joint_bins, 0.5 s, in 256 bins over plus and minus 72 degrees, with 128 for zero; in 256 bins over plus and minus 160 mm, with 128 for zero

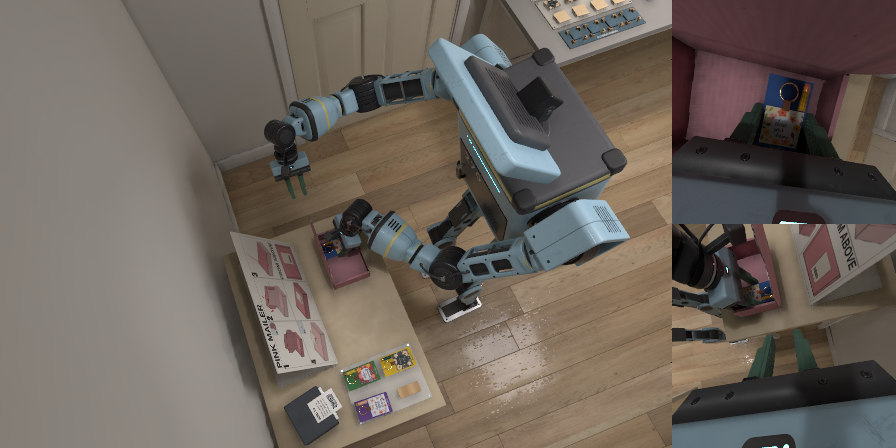R joints 62 35 -36 73 80 -92 -67, 552 -254 177, 2 51 -86, 100 -2 1, 26. L joints 52 -13 -60 61 11 -82 58, 485 -99 20, 35 1 -94, -1 -100 -1, 57. Torso joints 499. Base. Camera 615 459 1576, -9 -38 -92, -93 35 -5

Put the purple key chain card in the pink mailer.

128 128 128 128 128 128 128 60 128 128 128 128 128 128 128 167 128 128 128 128
